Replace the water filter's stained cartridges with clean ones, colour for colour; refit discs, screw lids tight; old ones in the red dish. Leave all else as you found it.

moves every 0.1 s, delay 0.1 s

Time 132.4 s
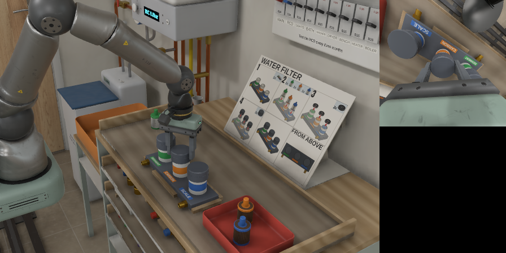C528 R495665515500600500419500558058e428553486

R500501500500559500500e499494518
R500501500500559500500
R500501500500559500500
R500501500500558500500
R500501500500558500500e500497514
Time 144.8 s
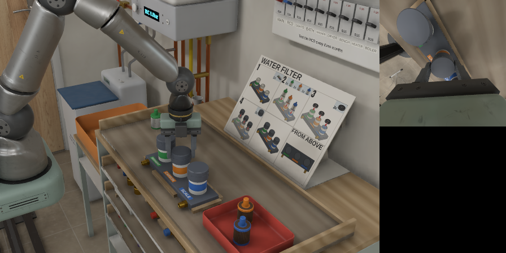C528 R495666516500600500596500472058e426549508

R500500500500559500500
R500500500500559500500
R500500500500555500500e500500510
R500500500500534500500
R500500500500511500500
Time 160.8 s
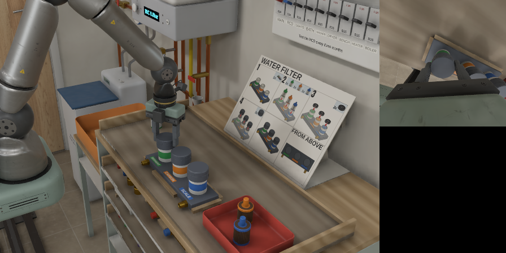C528 R483666536500600500588500452057e420545517

R500500500500450500500
R500500500500442500500
R500500500500441500500e503501487
R500500500500441500500
R500500500500442500500
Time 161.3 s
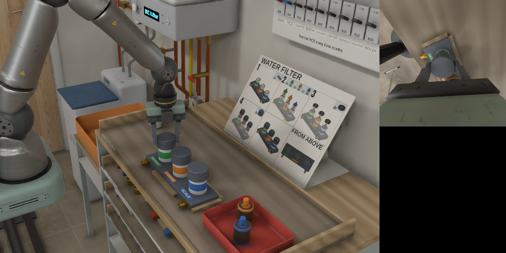C528 R483666536500600500591500542057e421546512

R500500500500441500500
R500500500500441500500e503502486
R500500500500441500500
R500500500500441500500
R500500500500441500500
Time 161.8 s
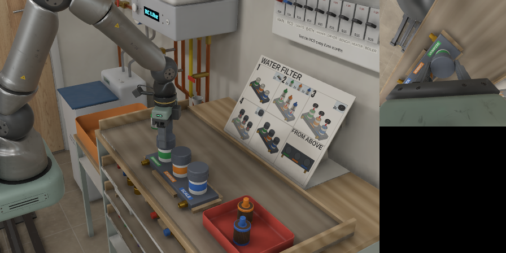C528 R483665536500600500502500600057e423547505

R500500500500441500500e505504482
R500500500500442500500
R500500500500442500500
R500500500500441500500
R500500500500441500500e508508478
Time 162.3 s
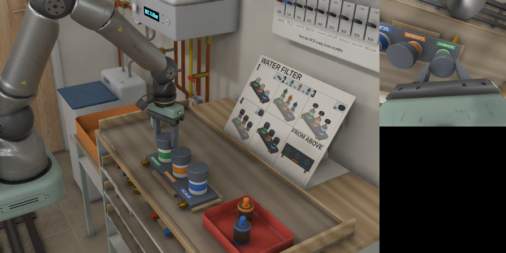C528 R483665536500600500411500545057e426550496

R500500500500441500500
R500500500500442501500
R500500500500442500500
R500500500500441500500e510515474
R500500500500441501500
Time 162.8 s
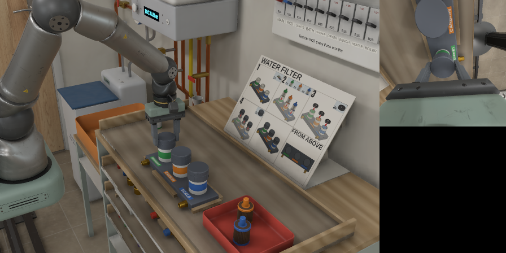C528 R483665536500600500421500439057e431556482

R500500500500446500500
R500500500500466500500
R500500500500488500511
hold
R500500501500504501500
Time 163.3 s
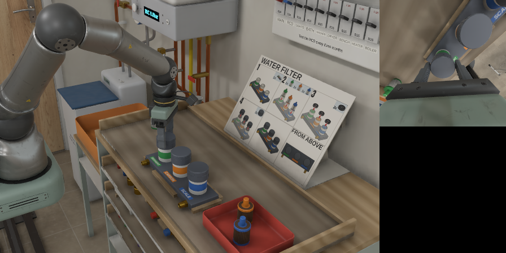C528 R483665536501600500473500404068e433560476

R500500501500525501500
R500500500500548500500
R499500500499558500500e490484523
R500500500500559500500
R500500500500558500500
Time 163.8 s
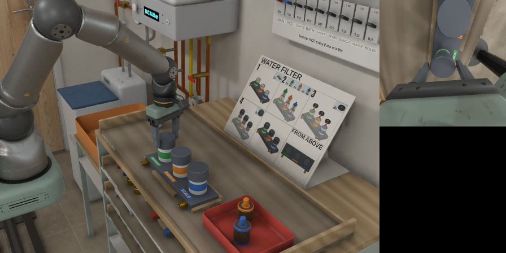C528 R483665536500600500417500445068e429554486

R499500500500558500500
R500500500500559500500
R500500500500559500500e494493519
R500500500500558500500
R500500499500558500500
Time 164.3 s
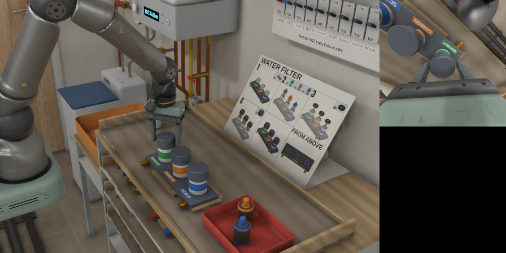C528 R483665536500600500414500551068e425549498

R500499500500558500500
R500500500500559500500
R500500500500559500500e497498513
R500500500500558500500
R500500500500558500500
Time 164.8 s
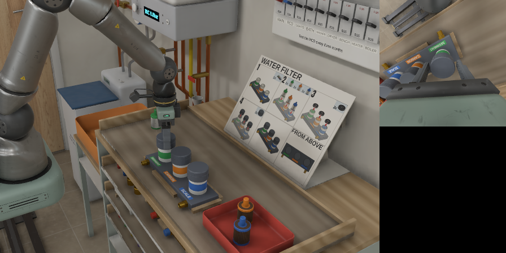C528 R483665536500600500509500600068e422546507

R500500501500559500500
R500500500500559500500
R500500500500558500500
R500499500500558500500e498499508
R501499500500555500500
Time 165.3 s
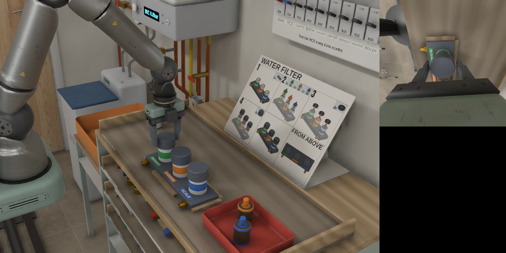C528 R483665536500600500593500536068e421546513

R500500500500534500500
R500501500500512500460
R500500499500502500460
R500500500500499500460
hold
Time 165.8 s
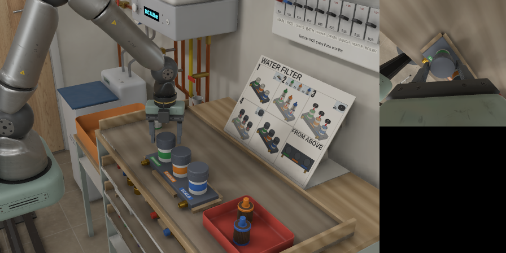C528 R483665536500600500600500494068e420545515

hold
R500500500500500500460
R500500500500500500490
R500500500500500500490
R500500500500496500490
R500500500500475500500
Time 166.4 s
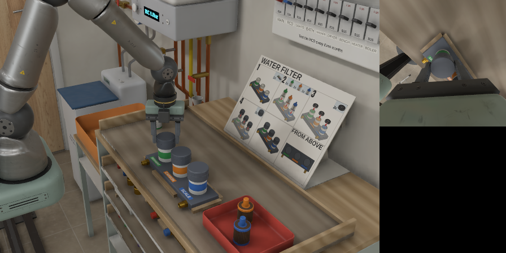C528 R483665536500600500600500496058e420545515

R500500500500453500500
R500500500500443500500
R500500500500442500500
R500500500500441500500e504502485
R500500500500441500500
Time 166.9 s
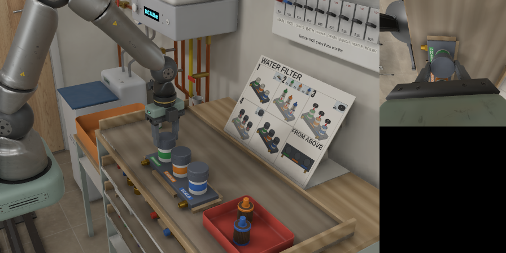C528 R483665536500600500564500577058e422546509

R500500500501441500500
R500500500500441500500
R500500500500442500500
R500500500500442500500e506505482
R500500500500441500500
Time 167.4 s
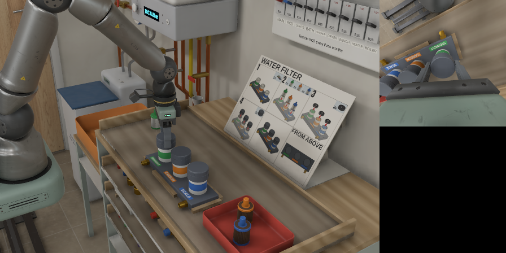C528 R483665536500600500459500591058e424548501

R500500501500441501500
R500500501500441501500
R500500501500441500500
R500500501500442500500e508510477
R500500501500442500500
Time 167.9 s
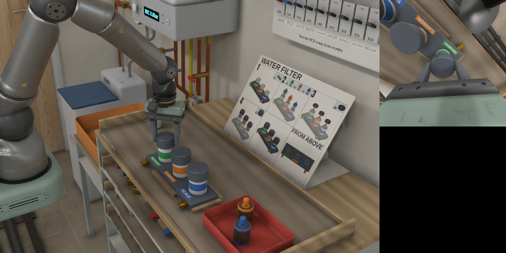C528 R483665536500600500400500502058e427551491

R500500501500441500500
R500500501500441501500
R500500501500441501500
R499500501500445501500e511519474
R499501500500466500500
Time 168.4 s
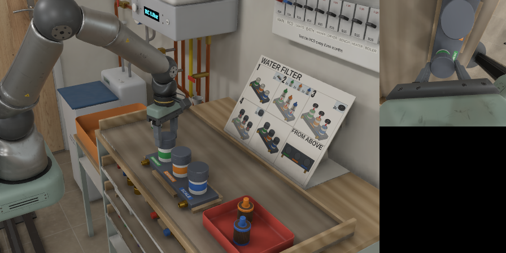C528 R483665536500600500454500411058e432559478

hold
R500500500500499501500
R500500500500500501500
hold
R500500500500500500510
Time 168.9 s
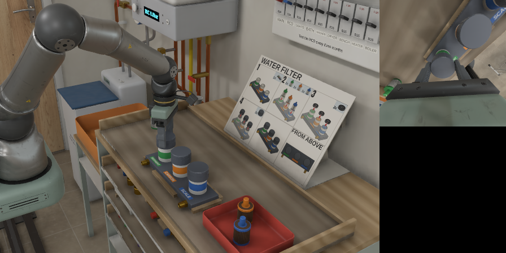C528 R483665536500600500473500404058e433561476

hold
hold
hold
R500501500500504501500
R499501500500525501500
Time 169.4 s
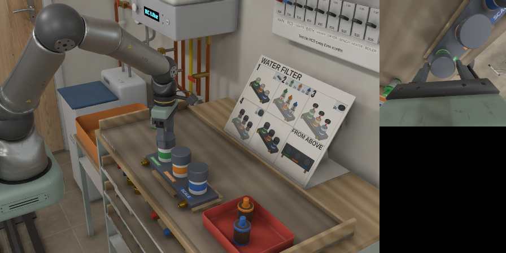C528 R483665536500600500471500404068e433561476

R500500500500547500500
R500499501500557500500
R500500500500559500500
R500500500500559500500e492487523
R500499500500558500500
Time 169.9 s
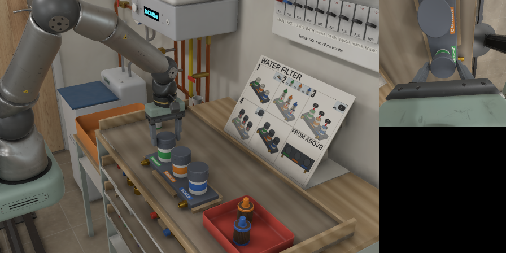C528 R483665536500600500403500475068e428552489

R500500500500558500500
R500500500500559500500
R500500500500559500500e494494518
R500500500500559500500
R500500500500558501500
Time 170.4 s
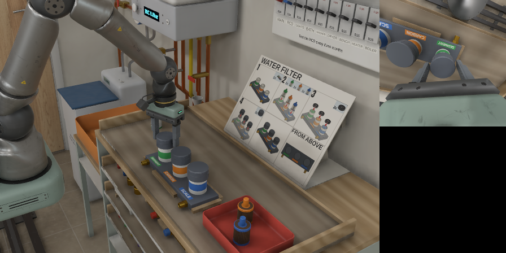C528 R483665536500600500445500583068e424548500

R500499500500558501500
R500500500500559500500
R500500500500559500500e496498512
R500500500500558500500
R500500499500558500500
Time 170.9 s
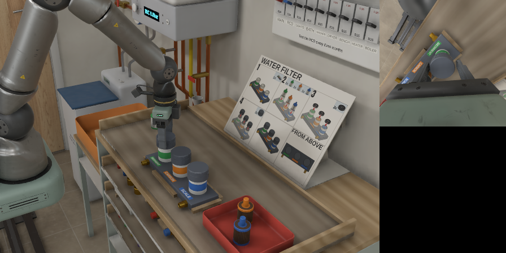C528 R483665536500600500541500591068e422546508

R500500500500559500500
R500500500500559500500
R500500500500558500500e498499509
R500500500500559500500
R500500500500559500500
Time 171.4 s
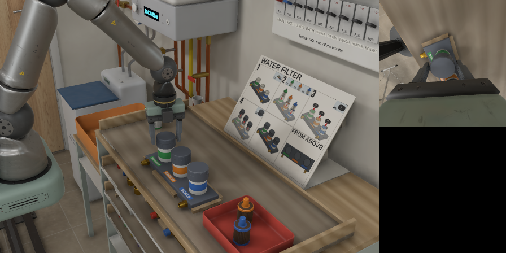C528 R483665536500600500600500502068e420545514

R500500501500554500500
R500500500500534500500
R500500500500512500460
R500500500500501500460
R500500500500499500460
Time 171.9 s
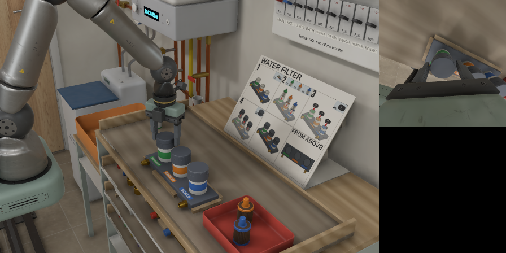C528 R483665536500600500588500452057e419545518

R500500500500500500490
R500500500500496500490
R500500500500475500490
R500500500500452500500e503501489
R500500500500443500500
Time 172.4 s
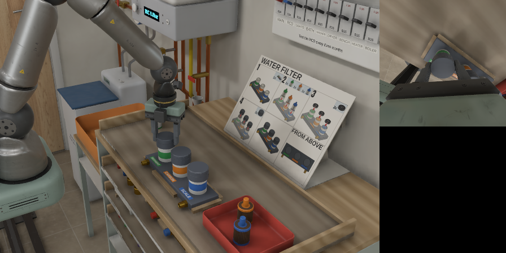C528 R483665536500600500599500487057e420545515

R500500500500442500500
R500500500500441500500
R500500500500441500500
R500500500500442500500e504502486
R500500500500441500500
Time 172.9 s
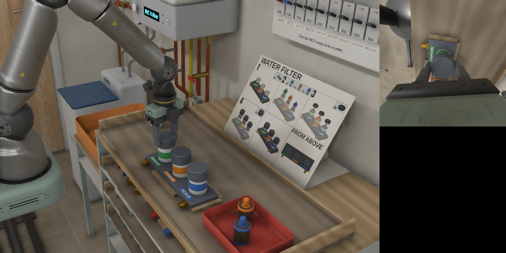C528 R483665536500600500545500589057e421546509

R501500500500441500500
R501500500500441500500
R501500500500441500500e505503485
R501500500500442500500
R500500500500441500500
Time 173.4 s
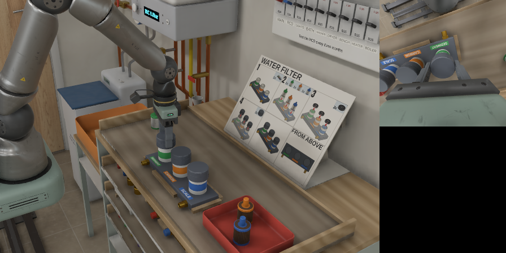C528 R483665536500600500449500586057e424548502

R500500500500441500500e505506482
R500500500500441500500
R500500500500441500500
R500500501500442500500e508509478
R500500501500442500500
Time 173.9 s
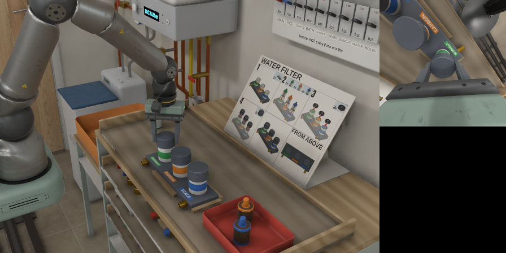C528 R483665536500600499400500491057e427551491

R500500501501441500500
R500500500501441500500
R500501500500441500500
R500500500500446500500e511517475
R500497500500467500500
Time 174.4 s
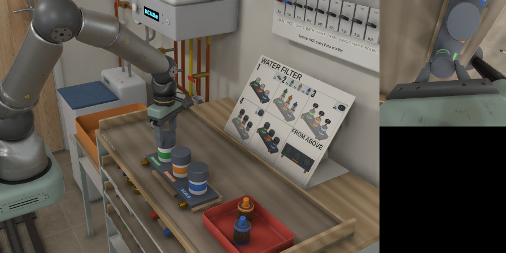C528 R483665536500600500463500407057e432559478

R500494500500488500500
hold
hold
R500500500
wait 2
R500490500
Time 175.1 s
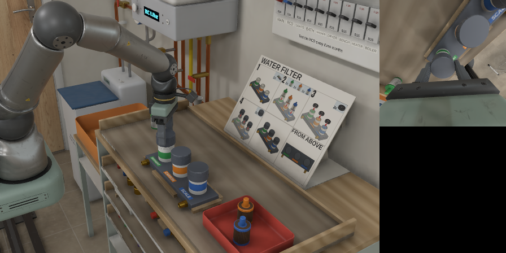C528 R483663536500600500473500404057e432559477

R502480502500503500500
R510475512500512500500
R521476524500522501500
R530485534500531501500
R534498539500536500500
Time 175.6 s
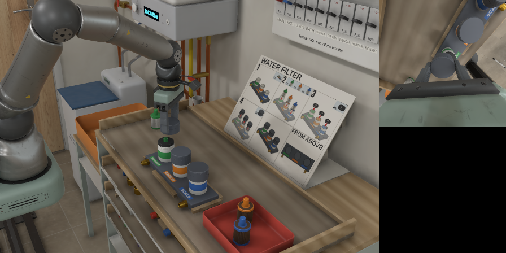C528 R490652543499600500451500413057e434558486

R531517537500533499500e533518532
R525534530500527499500
R517547519500519499500
R510552511500510499500
R504547504500504499500
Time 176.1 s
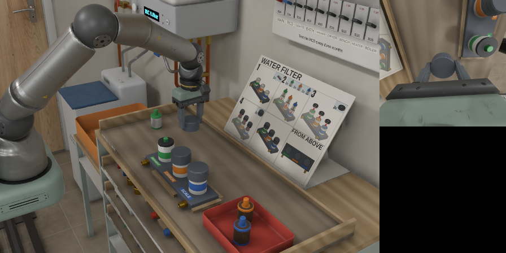C528 R503668559500600500415499448057e451569500

R500537500
R499524499501500500500
R500513500
R500506500500500500500
hold
